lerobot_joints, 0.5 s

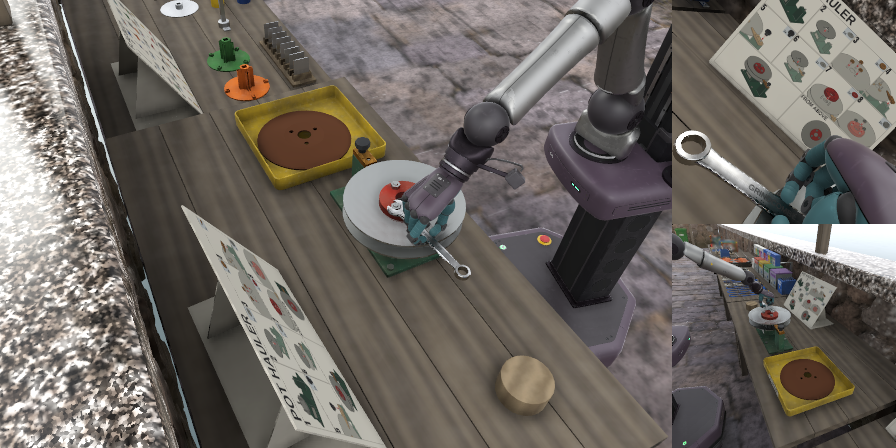R joints -20 26 4 91 -1 22 -1, 599 252 907, 6 3 -100, 90 42 7, 5, tips 18 30 106, 18 57 108, 7 44 66, -10 41 59, -21 40 53. Torso joints 536. Base. Camera 916 874 1674, -16 -66 -73, -98 22 1
{"j1.pos": -20.2, "j2.pos": 26.2, "j3.pos": 3.9, "j4.pos": 90.8, "j5.pos": -0.8, "j6.pos": 22.2, "j7.pos": -1.3, "grip.pos": 5, "thumb_x.pos": 18.0, "thumb_y.pos": 30.3, "thumb_z.pos": 106.4, "index_x.pos": 18.5, "index_y.pos": 57.4, "index_z.pos": 108.3, "middle_x.pos": 6.7, "middle_y.pos": 43.7, "middle_z.pos": 66.3, "ring_x.pos": -9.5, "ring_y.pos": 41.0, "ring_z.pos": 59.4, "little_x.pos": -21.1, "little_y.pos": 40.0, "little_z.pos": 53.4, "t1.pos": 536.2, "forward.pos": 0.0, "left.pos": 0.0, "turn_left.pos": 0.0}

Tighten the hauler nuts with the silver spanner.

{"j1.pos": -21.7, "j2.pos": 24.7, "j3.pos": 3.9, "j4.pos": 91.6, "j5.pos": -1.3, "j6.pos": 22.9, "j7.pos": -0.5, "grip.pos": 0, "thumb_x.pos": 17.7, "thumb_y.pos": 32.0, "thumb_z.pos": 105.1, "index_x.pos": 19.4, "index_y.pos": 52.5, "index_z.pos": 105.8, "middle_x.pos": 6.7, "middle_y.pos": 43.7, "middle_z.pos": 66.2, "ring_x.pos": -9.6, "ring_y.pos": 41.1, "ring_z.pos": 59.4, "little_x.pos": -20.8, "little_y.pos": 40.0, "little_z.pos": 53.3, "t1.pos": 536.2, "forward.pos": 0.0, "left.pos": 0.0, "turn_left.pos": 0.0}
